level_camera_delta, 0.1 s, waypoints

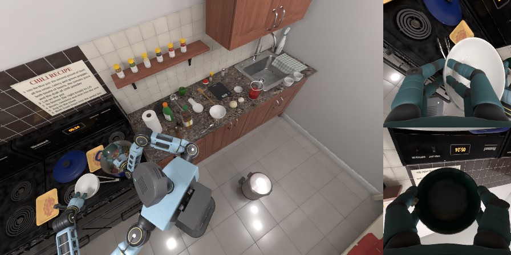R -626 948 425, -74 -19 64, -66 1 -75, 104, tips 20 -59 131, 19 61 131, -19 57 132, -19 -55 132. L -740 972 136, -35 71 61, 35 -50 79, 0, tips 19 6 129, 19 -9 130, -19 -10 130, -19 4 130. Base. Camera 1186, -6 85 53, 100 7 0

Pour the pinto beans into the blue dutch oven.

R500500500539510466485t499533501i500447497m500450496r500548496 L500499499500501500500t501476484i499538469m499531479r499472481 B500500500
